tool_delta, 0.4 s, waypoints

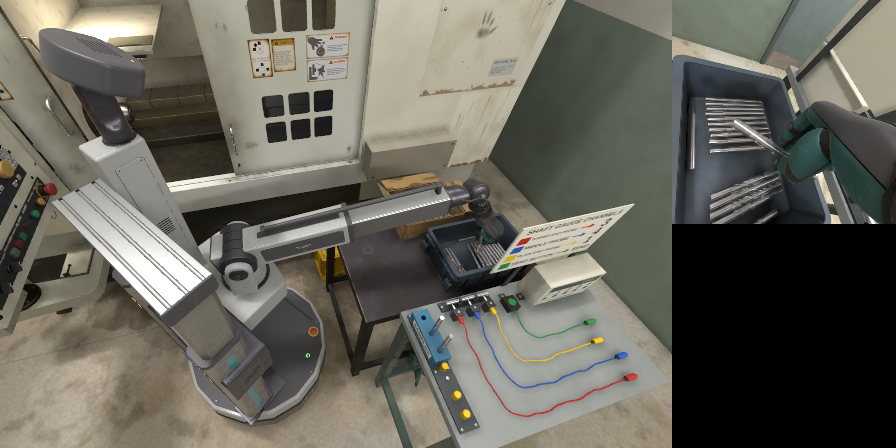R 560 889 702, -6 100 3, 88 7 -47, 8, tips 15 34 122, 23 57 122, 6 57 123, -8 28 65, -17 31 57. Base. Camera 1020, 3 76 65, 100 -3 0

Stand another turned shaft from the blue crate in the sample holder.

R482484492499492498492t504524489i498488496m500489495r500501499l500500501 B500500500
